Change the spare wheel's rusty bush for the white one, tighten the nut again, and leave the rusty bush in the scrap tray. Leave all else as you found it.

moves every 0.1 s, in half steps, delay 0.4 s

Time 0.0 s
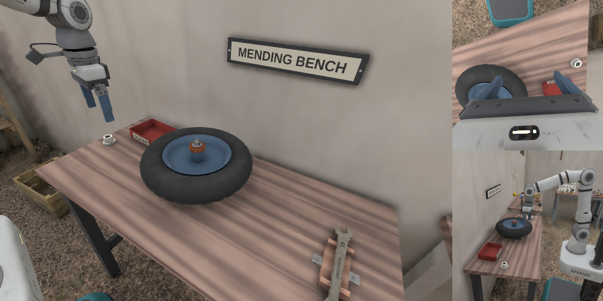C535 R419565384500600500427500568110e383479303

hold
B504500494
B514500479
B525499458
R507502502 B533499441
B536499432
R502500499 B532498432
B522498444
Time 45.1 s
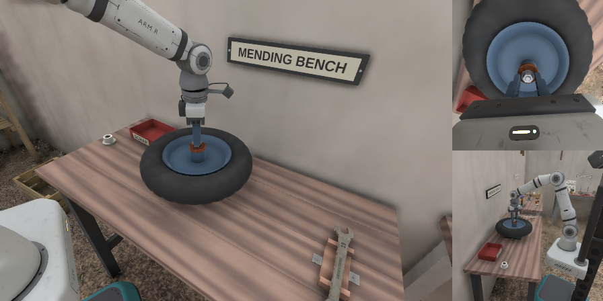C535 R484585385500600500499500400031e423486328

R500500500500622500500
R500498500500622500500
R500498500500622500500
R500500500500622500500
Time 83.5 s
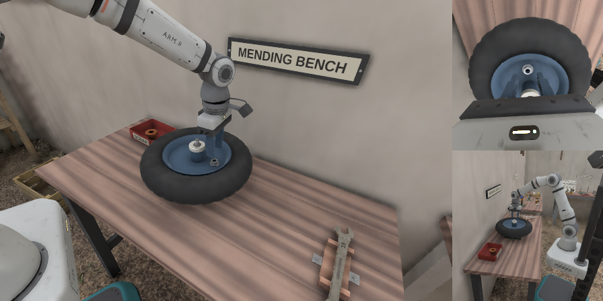C535 R498590379500600500456500410040e431490329

R500524500
R500512500
hold
hold
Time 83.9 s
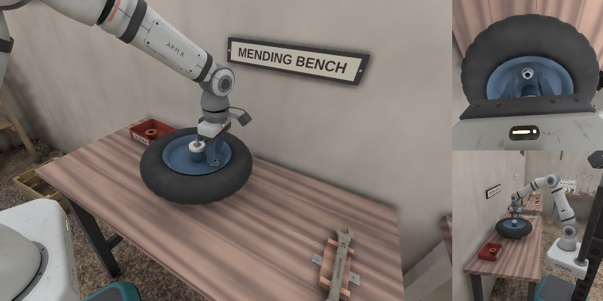C535 R497596379499600500456500410040e433491331

R500500500502500499464
hold
hold
hold
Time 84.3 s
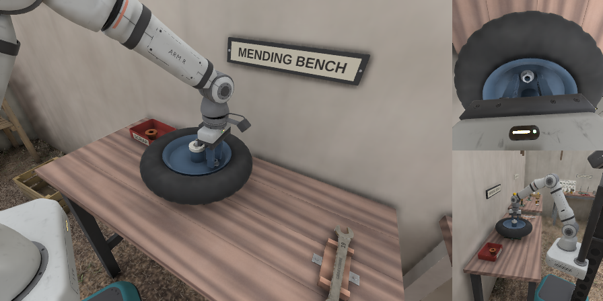C535 R497600379500600500456500410036e434492331

hold
hold
R500476500
R498452501
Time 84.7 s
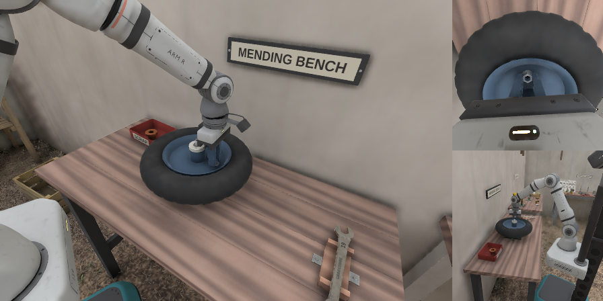C535 R497600379500600501456501410018e434492331

R490430503
R481424508
R469428516
R457444521
R450470524
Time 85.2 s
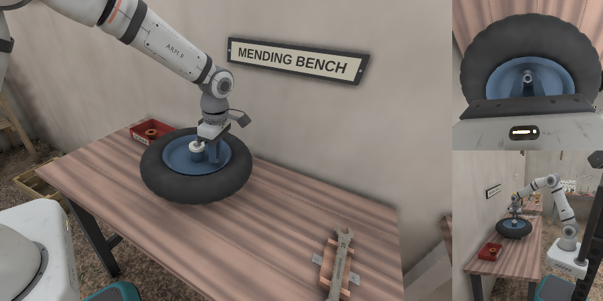C535 R497595379500600501456501410018e432491330

R451492523498500501500
R467508517
R484512509
hold
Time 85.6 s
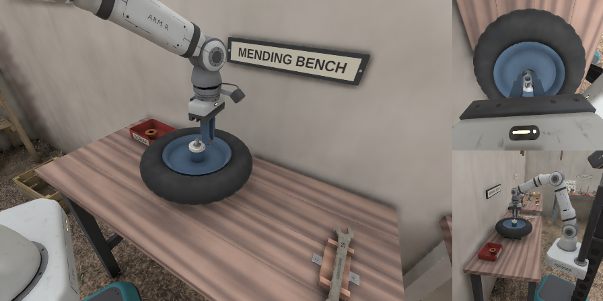C535 R491580381500600501456501410018e424487327

hold
R500500500
hold
R500502500
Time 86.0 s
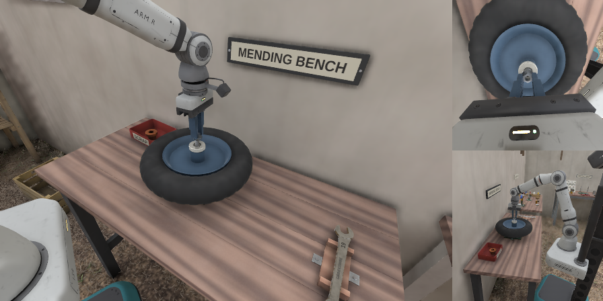C535 R484581385500600500456500410018e421486327

R500504500
R500508500
R500510500
R500512500
R500512500
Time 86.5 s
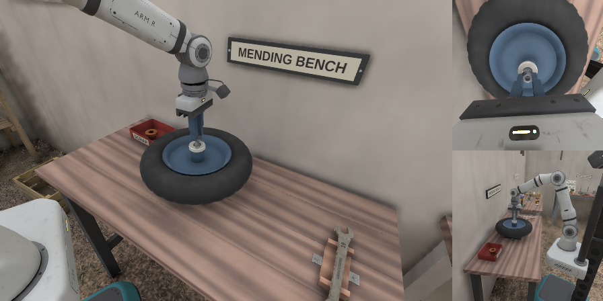C535 R484581385500600500456500410018e421486327

R500510500
R500510500
R500510500
hold
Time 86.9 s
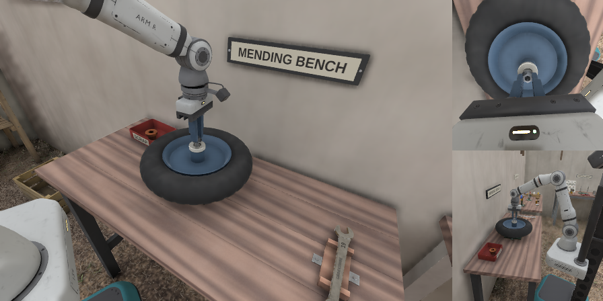C535 R484583385500600500456500410018e422486328

hold
R500504500500524500500
R500502500500552500500
R500502500500584500500
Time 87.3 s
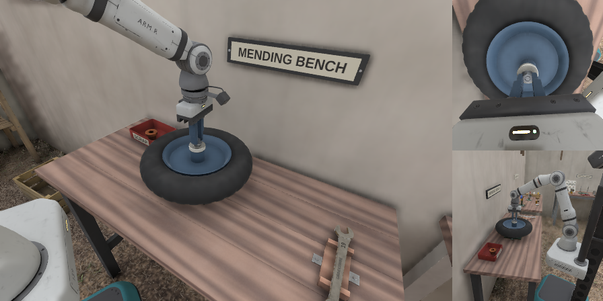C535 R484585385500600500456500410018e422486328

R500502500500608500500
R500502500500618500500
R500502500500620500500
R500502500500620500500
